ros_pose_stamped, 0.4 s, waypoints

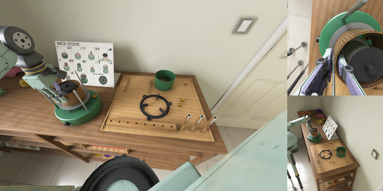R 681 147 166, 2 0 -100, 91 -40 2, 12. Base. Head -28 46. Camera 227 -38 507, 61 -33 -72, -47 -88 0
pose: {position: {x: 0.6810, y: 0.1472, z: 0.1660}, orientation: {x: 0.838, y: 0.546, z: 0.010, w: 0.006}}
gripper: {position: 0.0120}
base: {forward: 0.0000, left: 0.0000, turn_left: 0.000}
head: {pan: -0.488, tilt: 0.804}

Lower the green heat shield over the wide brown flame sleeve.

pose: {position: {x: 0.6793, y: 0.1384, z: 0.2327}, orientation: {x: 0.838, y: 0.546, z: 0.010, w: 0.006}}
base: {forward: -0.0002, left: 0.0001, turn_left: 0.000}
